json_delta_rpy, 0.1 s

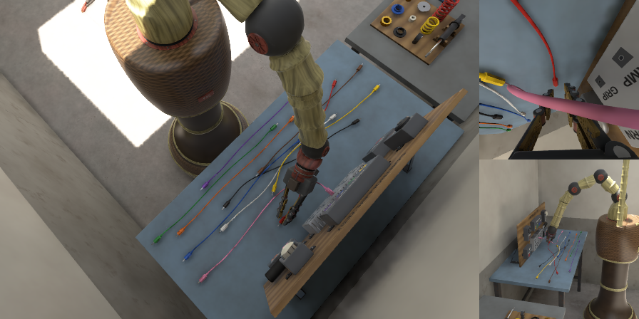R 679 7 48, 43 -62 -66, 90 26 34, 24. Base. Camera 679 -134 1046, -25 12 -96, 55 83 -4

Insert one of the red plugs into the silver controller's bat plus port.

{}
